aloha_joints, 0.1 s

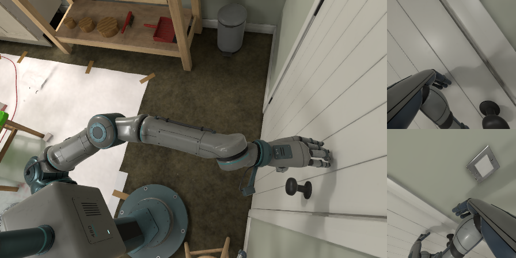R joints 144 98 84 134 40 90 -68, 472 -324 1238, 86 47 -18, 43 -87 -23, 93, tips 15 -10 122, 21 103 119, 4 105 123, -13 105 119, -28 101 98. L joints 114 -7 75 47 75 33 -146, 712 -219 1123, 44 -35 -83, -72 41 -56, 93, tips 15 10 122, 21 -99 120, 4 -103 123, -13 -106 119, -28 -102 98. Torso joints 720. Camera 460 -174 1701, 11 34 -93, 83 -54 -10
[1.994, -0.115, 1.302, 0.816, 1.316, 0.580, -2.541, 1.00, 0.015, 0.010, 0.122, 0.021, -0.099, 0.120, 0.004, -0.103, 0.123, -0.013, -0.106, 0.119, -0.028, -0.102, 0.098, 2.515, 1.702, 1.464, 2.338, 0.697, 1.575, -1.193, 1.00, 0.015, -0.010, 0.122, 0.021, 0.103, 0.119, 0.004, 0.105, 0.123, -0.013, 0.105, 0.119, -0.028, 0.101, 0.098, 0.720]

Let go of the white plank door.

[1.988, -0.124, 1.304, 0.801, 1.327, 0.585, -2.561, 1.00, 0.015, 0.010, 0.122, 0.022, -0.107, 0.117, 0.005, -0.107, 0.122, -0.013, -0.106, 0.119, -0.028, -0.102, 0.098, 2.512, 1.702, 1.460, 2.334, 0.697, 1.569, -1.192, 1.00, 0.015, -0.010, 0.122, 0.021, 0.103, 0.119, 0.004, 0.105, 0.123, -0.013, 0.105, 0.119, -0.028, 0.101, 0.098, 0.720]
